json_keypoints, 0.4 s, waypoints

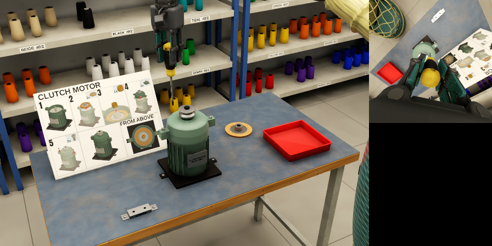R 783 39 432, 0 0 -100, 98 18 0, 31. Base. Camera -16 837 882, 59 -63 -52, -74 -67 -3
{"arm": {"points": [782.9, 38.6, 552.4, 758.0, 34.0, 432.4, 808.1, 43.2, 432.4]}, "base": [0.0, 0.0, 0.000]}

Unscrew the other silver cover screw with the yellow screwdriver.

{"arm": {"points": [764.0, -9.9, 553.2, 756.5, -3.9, 433.1, 772.4, -16.1, 433.2]}, "base": [0.4, 0.0, 0.000]}
